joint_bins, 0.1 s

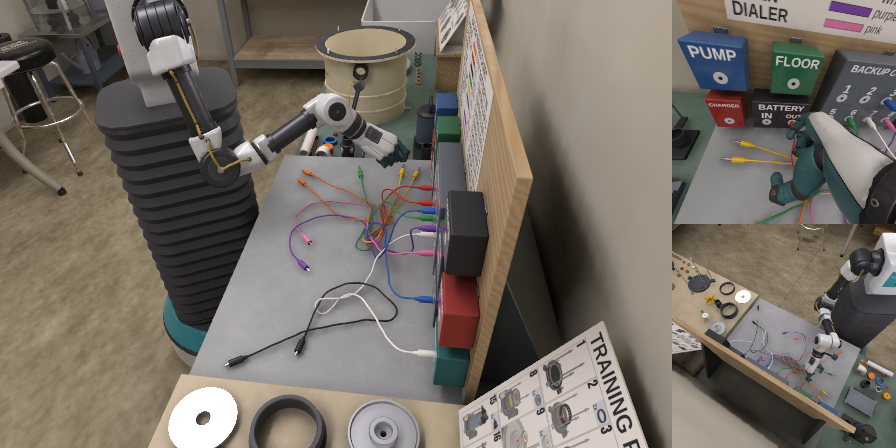R joints 4 22 110 5 -70 66, 501 -348 904, 35 31 -88, 66 -75 0, 37, tips 15 12 112, 15 82 113, 6 44 74, -10 40 66, -21 39 59. Torso joints 379. Base. Camera 49 -1338 1583, 22 74 -64, 95 -32 -5

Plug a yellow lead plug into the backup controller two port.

134 130 116 150 139 106 98 128 128 128 128 128 128 128 128 128 128 128 128 128 128 128 128 128 128 128
